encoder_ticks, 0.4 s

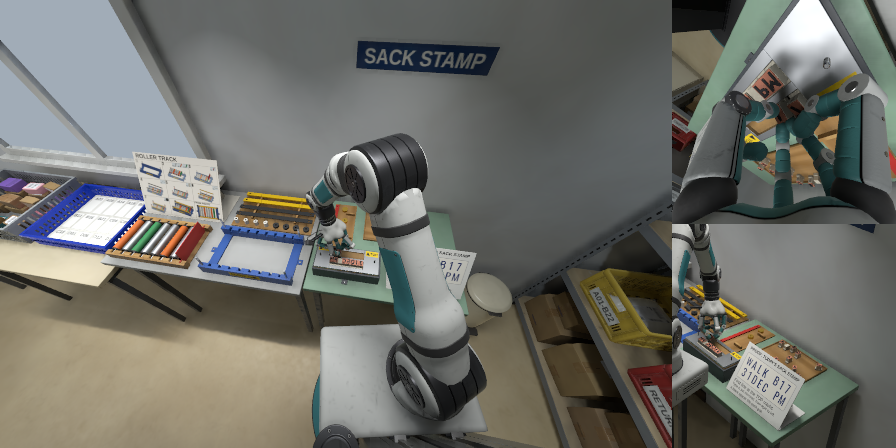R joints -25 37 105 -12 54 52, 494 153 100, -17 -27 -95, 94 -33 -7, 11, tips 0 -23 143, 26 -9 109, 6 7 146, -6 5 145, -26 -8 108. Torso joints 731. Base. Camera 19 185 851, 62 -2 -78, -3 -100 0
1767,2471,3243,1910,2661,2642,11,0,-23,143,26,-9,109,6,7,146,-6,5,145,-26,-8,108,731,0,0,2048

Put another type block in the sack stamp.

1767,2472,3245,1912,2661,2641,9,0,-14,147,26,-9,109,6,9,144,-7,10,146,-26,-8,108,730,0,0,2048
